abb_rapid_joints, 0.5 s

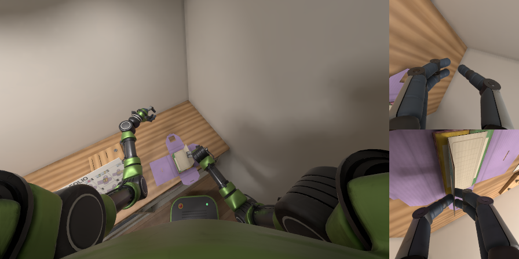R joints -31 -8 97 -22 -68 -66, 451 10 899, 28 54 -80, -42 81 40, 0, tips 0 -8 145, 12 5 146, -12 5 146. L joints 17 12 81 83 -46 97, 709 256 1049, 65 -35 -68, 60 -32 73, 14, tips 0 16 145, 12 -15 147, -12 -15 147. Torso joints 785. Base. Camera 103 -3 1776, 53 -3 -85, -6 -100 0
T_ROB_R: MoveAbsJ [-31.2,-8.3,97.3,-21.8,-68.2,-65.6], vmax, fine, tool0;
T_ROB_R: g_MoveTo 0.0;
T_ROB_R: Set_thumb [0.0,-8.0,144.7];
T_ROB_R: Set_index [11.5,5.4,146.2];
T_ROB_R: Set_middle [-11.5,4.9,145.7];
T_ROB_L: MoveAbsJ [17.1,12.2,81.0,83.0,-45.5,97.4], vmax, fine, tool0;
T_ROB_L: g_MoveTo 14.2;
T_ROB_L: Set_thumb [0.0,16.0,145.5];
T_ROB_L: Set_index [11.5,-15.3,146.6];
T_ROB_L: Set_middle [-11.5,-15.3,146.7];
Set_torso [784.7];
Set_base [0.0,0.0,0.0];

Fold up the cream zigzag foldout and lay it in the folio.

T_ROB_R: MoveAbsJ [-48.9,-3.6,91.7,-46.9,-83.0,-53.4], vmax, fine, tool0;
T_ROB_R: Set_thumb [0.0,2.5,139.7];
T_ROB_R: Set_index [11.5,-2.7,142.1];
T_ROB_R: Set_middle [-11.5,-5.1,141.1];
T_ROB_L: g_MoveTo 14.4;
T_ROB_L: Set_thumb [0.0,16.4,145.6];
T_ROB_L: Set_index [11.5,-15.1,146.6];
T_ROB_L: Set_middle [-11.5,-15.6,146.6];
